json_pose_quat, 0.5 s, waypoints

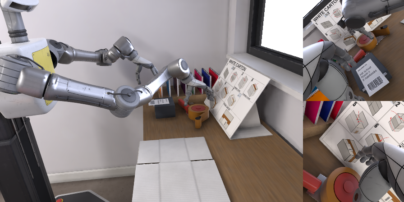R 812 60 889, 0 0 -100, 99 16 0, 104, tips 7 -21 127, 25 123 128, 7 123 129, -11 123 125. L 568 181 994, 0 0 -100, -98 20 0, 70, tips 12 -8 134, 25 -94 136, 6 -94 136, -11 -95 131. Base. Camera 449 -988 1365, 10 92 -38, 99 -15 -9
{"right": {"position": [0.812, 0.060, 0.889], "rotation": [0.001, 0.646, 0.763, 0.003], "gripper": 0.104, "thumb": [0.007, -0.021, 0.127], "index": [0.025, 0.123, 0.128], "middle": [0.007, 0.123, 0.129], "ring": [-0.011, 0.123, 0.125]}, "left": {"position": [0.568, 0.181, 0.994], "rotation": [0.000, -0.631, 0.775, -0.002], "gripper": 0.070, "thumb": [0.012, -0.008, 0.134], "index": [0.025, -0.094, 0.136], "middle": [0.006, -0.094, 0.136], "ring": [-0.011, -0.095, 0.131]}, "base": [0.000, 0.000, 0.000]}

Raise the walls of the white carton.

{"right": {"position": [0.779, 0.015, 0.936], "rotation": [0.000, 0.646, 0.763, 0.000], "gripper": 0.103, "thumb": [0.007, -0.019, 0.127], "index": [0.025, 0.122, 0.129]}, "left": {"rotation": [0.001, -0.631, 0.775, -0.002], "gripper": 0.069}}
